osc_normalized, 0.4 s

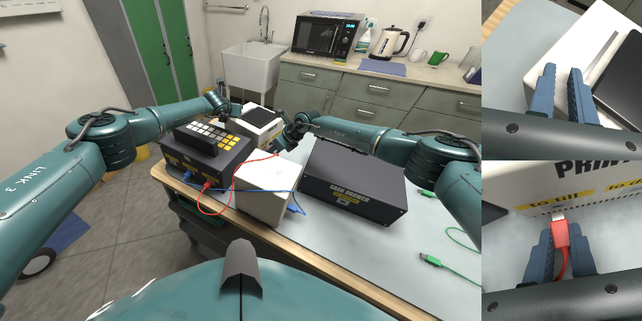R 651 -121 59, 35 37 -86, 73 -69 1, 17. L 766 33 154, 77 -22 -60, -27 -96 0, 14. Base. Head 0 45. Camera 109 0 540, 71 0 -71, 0 -100 0

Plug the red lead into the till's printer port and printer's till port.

[0.012, 0.009, -0.009, 0.015, -0.011, 0.001, 0.84, 0.000, 0.000, 0.000, 0.000, 0.000, 0.000, 0.74, 0.000, 0.000, 0.000, 0.000, 0.000]
